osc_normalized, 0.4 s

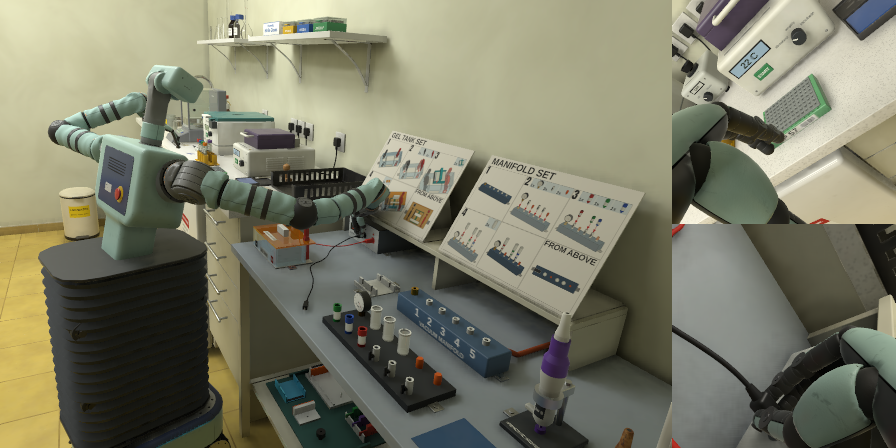R 646 -355 47, 18 -5 -98, 23 97 -1, 6, tips 15 29 104, 18 48 106, 4 48 105. L 325 458 246, 0 0 -100, -100 0 0, 81, tips 13 10 103, 18 -89 104, 3 -90 105. Base. Camera -493 -1420 596, 66 69 -32, 73 -68 5

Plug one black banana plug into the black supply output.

[-0.023, 0.016, 0.003, 0.000, 0.000, 0.000, 1.00, 0.000, 0.000, 0.000, 0.000, 0.000, 0.000, 0.000, 0.000, 0.000, 0.001, -0.001, 0.000, 0.000, 0.000, 0.000, -1.00, 0.000, 0.000, 0.000, 0.000, 0.000, 0.000, 0.000, 0.000, 0.000, 0.000, 0.000, 0.000]
